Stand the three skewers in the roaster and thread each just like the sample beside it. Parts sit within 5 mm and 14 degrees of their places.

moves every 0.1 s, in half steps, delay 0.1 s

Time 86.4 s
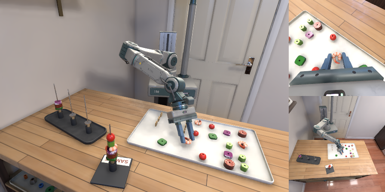C525 R545609379523582447408500460033e479541477

R420430538502508500500e456466566
R402442542502520500500
R397454545500530500500
R393464547500536500500e469454578
R391470548500538500500e475460576
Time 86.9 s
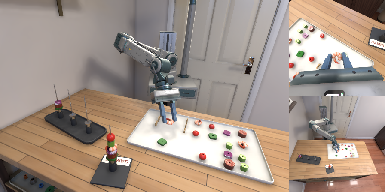C525 R525593388516582445404500471033e469530494

R387474548500540500500e481462575
R387476548500540500500e487460572
R387474548500540500500e490464568
R387474546500540500500e494468563
R387476546500540500500e497472559
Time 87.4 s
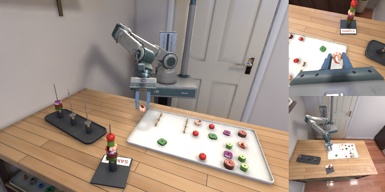C525 R496586400497582443400500506033e464520513

R387476544500542500500e500474552
R385474544500542500500e502478546
R384474542500540500500e503478542
R384474542500540500500e504482536
R384476540502540502500e505486528
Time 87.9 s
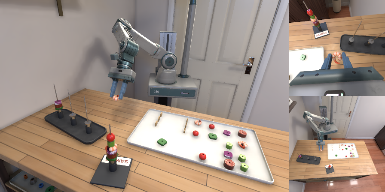C525 R464579412475582448410501544033e464513528

R384476538502540502500e504490520
R384474536500540500500e504492514
R384474536500542500500e501496508
R383474534500540500500e500500498
R385474530500540502500e499504488
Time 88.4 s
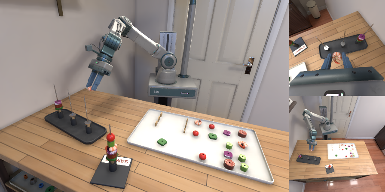C525 R437573420460582459428500570033e464512531

R385476528500540502500e498510482
R392476523500532502500e493516479
R404480520500524500500
R429484513
R455490508500506502500
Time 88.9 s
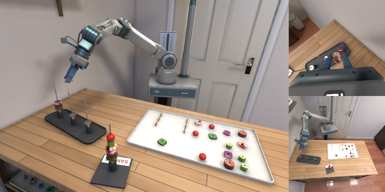C525 R409567426450582473452500588033e463515527

R480494502
hold
hold
R489500493
R476500487
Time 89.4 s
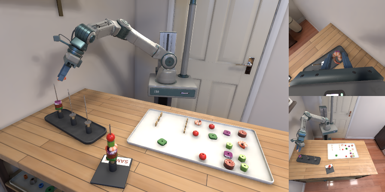C525 R403566427449582474454500589033e462516525

R468502484
R468502484
R476504489
R487508492
R494510499
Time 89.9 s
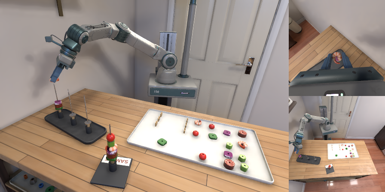C525 R396567424449582474454500589033e461520520

R498514500
R500524500e491514505
R500534500
R500546500
R500552500
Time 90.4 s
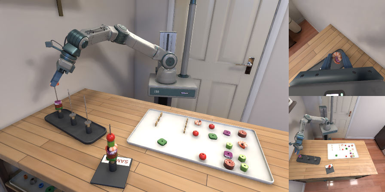C525 R396573423449582474454500589033e460523520

R502558500
R502560500
R500556502e488524501
R500548500
R500536500
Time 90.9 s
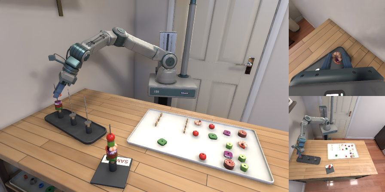C525 R396587424449582474454500589033e458527520

R502524500
R502512500
hold
hold
hold
R500500500500500500514
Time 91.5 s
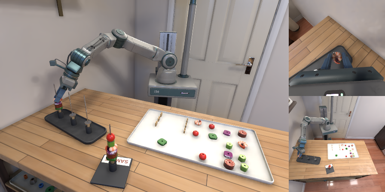C525 R396591424449582474454500589033e457530520

hold
hold
hold
hold
hold
hold
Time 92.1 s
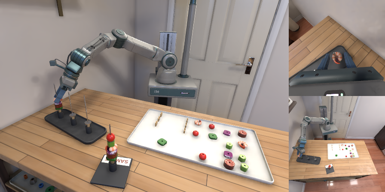C525 R396592424449582474454500589047e457530520

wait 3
R513496504
R527494509
R556492511e507472523
R582494508
R603496499500498498500
R614500490500494498500e521460504
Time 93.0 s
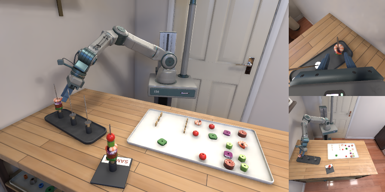C525 R406590425449582474454500589047e458524524

R617504482500488500500e518470498
R616506474500482500497e515478492
R617508468500476500500e514482486
R618510463502474498500e512486482
R616510464502472498500e511490478
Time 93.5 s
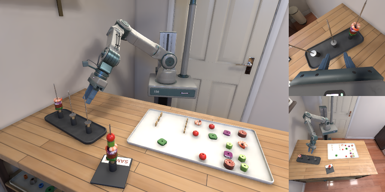C525 R438592420453582467442500582044e464516522

R616508462500472500500e513494474
R616510464500472500500e512496470
R616510464500472500500e514498466
R616510464500472498497e513500462
R616510464500472500500e515502458
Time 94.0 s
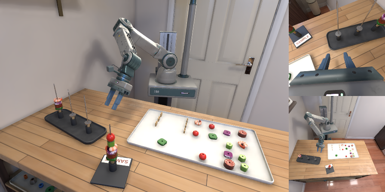C525 R465594412461582457426500567044e466514516

R616508464500472500500e516504454
R616510464500472500500e518508451
R616510464500472498500e520510449
R618510463500470498500e524510447
R618508463500470500500e525512444
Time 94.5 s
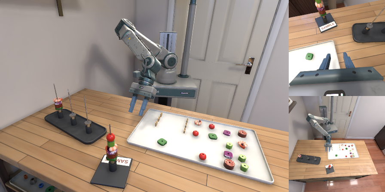C525 R494596403473582449412500547041e471516505

R617510466500472500497e529514442
R617510466500472500497e533516440
R617508466500472500500e535518439
R617508466500472500500e539520439
R617510466500472500500e541522441
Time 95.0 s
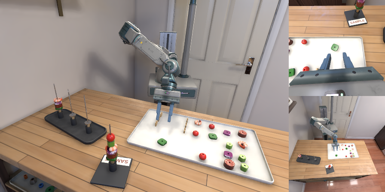C525 R525598394486582444403500523038e479519490

R617510466500472498500e545524440
R619508465500472498500e547526442
R617508466500472500500e551528441
R617510468500472500497e555528443
R617510468500472500500e560528446
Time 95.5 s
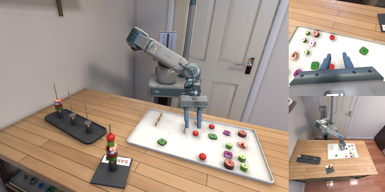C525 R557601385502582443400500496036e494527472

R615510468498474500500e560530450
R609508470498480500500e565528454
R596506474500486498500e562524460
R570504479e549518472
R543502487e532512482
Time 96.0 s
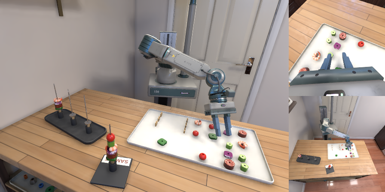C525 R583603379512582444402500479035e507532462

R519502494
hold
hold
R498498500
hold
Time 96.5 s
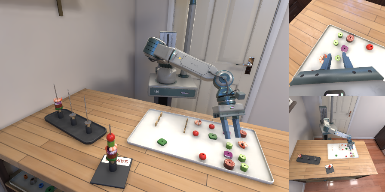C525 R588604377513582444402500479035e512534460

hold
R500510500
R500524500500498500497
R500538500
R498546500500500500497
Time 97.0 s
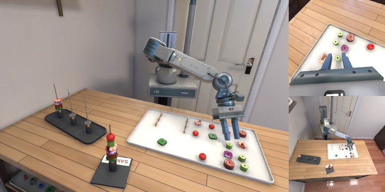C525 R588607377513582444402500478032e512535459

R500542502e501526492
R500532502
R500518500
hold
hold
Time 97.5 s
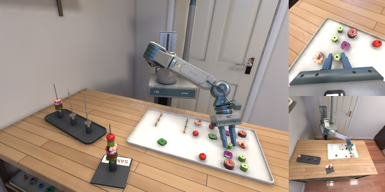C525 R588615377513582444402500478029e512540458

R500500502500500500497
R500498500500500500496
hold
R500500500500500500497
hold
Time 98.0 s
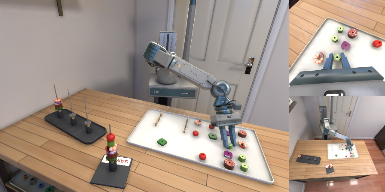C525 R588615377513582444402500478022e512540458

R500500500500500500497
R500500500
hold
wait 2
R498486500
R494470501
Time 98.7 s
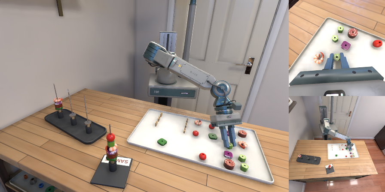C525 R588615377513582444402500478020e512540458

R479444507e480466519
R459428511e463458529
R432422518500502500500e445452543
R410432525500504500500e434454552
R395448529500512500500e431456559
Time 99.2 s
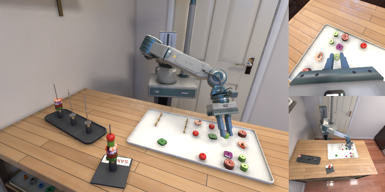C525 R581601379513582444402500478020e505531463

R389460530500518500500e435460560
R385470530500524500500e441464562
R381476531500526500500e447466563
R379480531502528500500e451468562
R381480533502528500500e455472562
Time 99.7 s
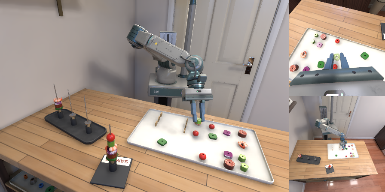C525 R552591386503582442400500494020e489521479

R383480532500528502500e459474563
R381480533500528502500e462476565
R381480533500528500500e466478565
R381480533500528500500e469480562
R381480533500528500500e473482562
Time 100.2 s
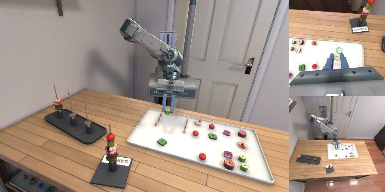C525 R522586394489582444402500519020e478514496

R381480533500530500500e477484559
R379480533500528500500e479486557
R379480533500528500500e481488555
R381480535500528500500e484490550
R383480534500528502500e486494546
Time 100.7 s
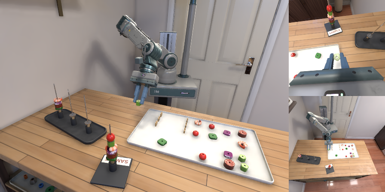C525 R491581402476582448409501542020e472510511

R383478534502528502500e487496542
R381480535502528500500e489496538
R381480535500528500500e490498535
R381480535500528500500e492500531
R381480535500528502500e491504525
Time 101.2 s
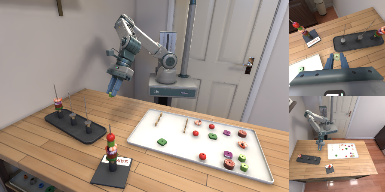C525 R458575411463582457424500565020e468510523

R383478534500528502500e490506519
R384480536500528500500e490508515
R384480536500528500500e491510509
R382480537500528500500e490514503
R385480534500526502500e488516499
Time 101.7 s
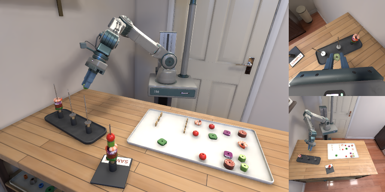C525 R431570419454582466440500580020e466511526

R391480532500522502500e488518497
R405482528500514502500e488520497
R430488521500508500500
R455492514
R481496506
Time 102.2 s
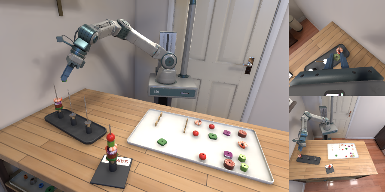C525 R406566426449582474454500589020e462516526

hold
hold
hold
hold
R489500493
R476500489
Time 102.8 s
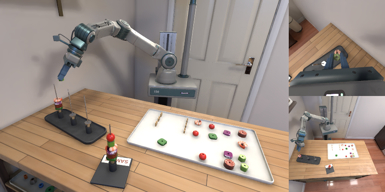C525 R403566427449582474454500589020e462517526

R468502484
R468502484
R476506487
R487508494
R496510499
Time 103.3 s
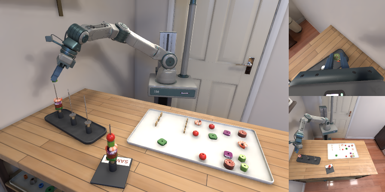C525 R397566424449582474454500589020e461521520

R500514500
R500526500
R498538500
R498550500e489520505
R500558500e487524506
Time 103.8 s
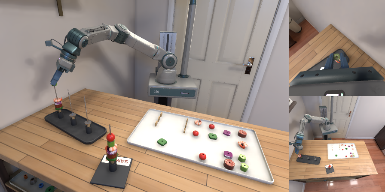C525 R396573423449582474454500589020e460524520

R500558500e487524506
R502556500e490520503
R502544500e492516501
R502532500
R500514500
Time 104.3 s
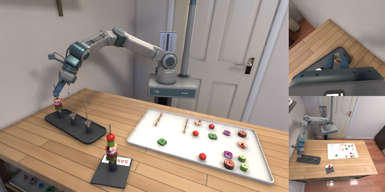C525 R396586423449582474454500589020e457529520

R500504500
hold
hold
R500500500500500500515
hold
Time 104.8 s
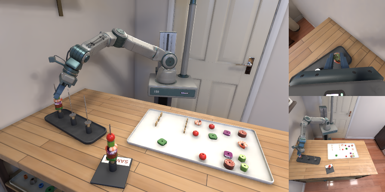C525 R396588423449582474454500589034e457529520

hold
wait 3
R511496505
R527494509
R556494515
R581496516e514460531
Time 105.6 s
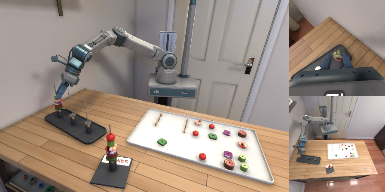C525 R401587425449582474454500589035e458525523

R602498512500498500500e518456528
R613502504500494500500e519458522
R620506495500482500500e518462518
R622510489500472500500e514472516
R619510485500466498500e512480515
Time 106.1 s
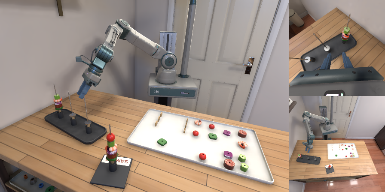C525 R427587426451582469447500585035e462516528

R621512483502462498500e509484509
R621512481502460500500e506488503
R621512481500460500500e504492500
R621514481500462498500e503496496
R621514483500462498503e505498489
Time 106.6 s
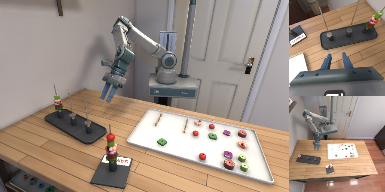C525 R457590422463582455422500563035e464512530

R623514481500460500500e504500483
R623512483500460500500e503502477
R623512483500460500500e503506471
R621514483502460498500e504508465
R623514483500460498500e505510459
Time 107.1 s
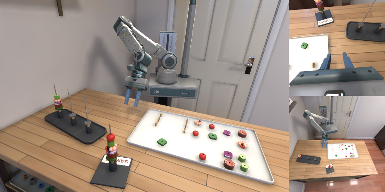C525 R488594418481582446406499533038e465512525

R623514483500460500500e507510455
R623512485500460500500e508512451
R623512485500460500500e512514446
R623512487500462498500e513514442
R623514487500460498500e518516437
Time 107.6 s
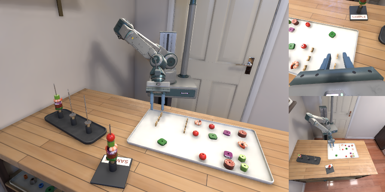C525 R519597415500582442400499498038e468515513

R623514487500460500500e522518433
R621514487500460500500e526522432
R623512487500462500500e530522430
R621512487500462500500e536524429
R624512489500460500500e540524429
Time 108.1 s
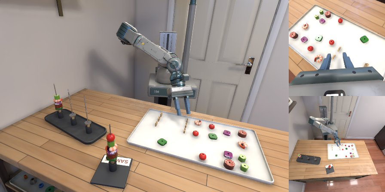C525 R554601412522582447408499462038e476520492

R620512489500462498500e544526430
R611512488500470498500e548524432
R598510490500480500500e549520440
R572508493500490500500
R546504496500496500500
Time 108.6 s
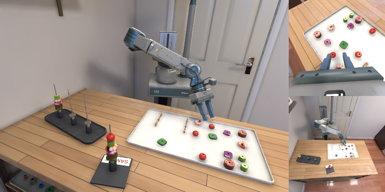C525 R580604409533582454419500441038e488526477

R520500498
hold
hold
hold
hold
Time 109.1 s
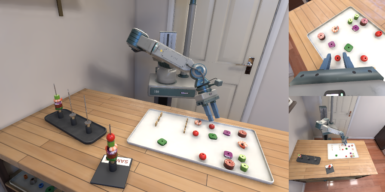C525 R583604409533582454419500441038e490526475

R500510500
R500524500500500500497
R500540500
R500546500500500500497e496532486
R500542502
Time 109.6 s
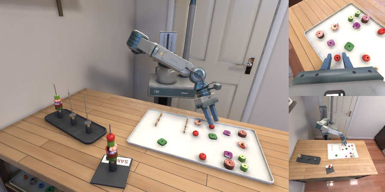C525 R583610409534582454419500441032e490530473

R500532502
R500516500
hold
hold
R500500500500500500497
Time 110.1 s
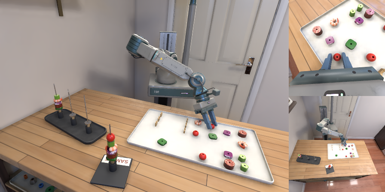C525 R583615409534582454419500441032e490533472

R500500500500500500496
hold
R500500500500500500497
hold
hold
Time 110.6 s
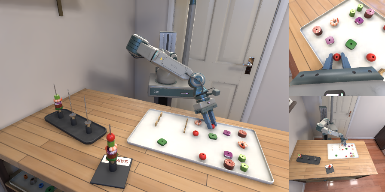C525 R583615409534582454419500441026e490533472

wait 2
R498486500
R494470501
R478444503e484464530
R460426505e472456548
R430422507500502500500e456456566
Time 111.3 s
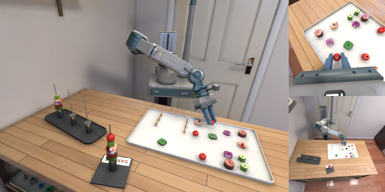C525 R580607409534582454419500441026e489529474

R408432509500506500500e447460577
R392446509500518500500e446464583
R384458510500528500500e454468582
R380470511500534500500
R378476511500538500500
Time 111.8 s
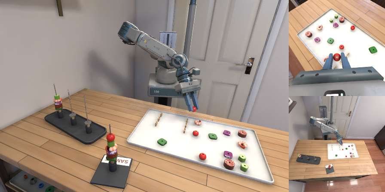C525 R555592411527582449412500453026e476519494

R376478509500540500500e475472576
R376478509500540500500e477478573
R374478511500538500500e482480571
R375478513500538500500e488478568
R377478513500540500500e491480562
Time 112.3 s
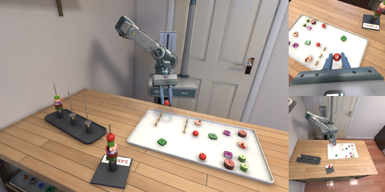C525 R524587414509582443401500485026e470512513

R376480511500540500500e497484555
R376480511500540500500e498486549
R375478513502540502500e499488544
R375476515500540502500e501488538
R377478515500540500500
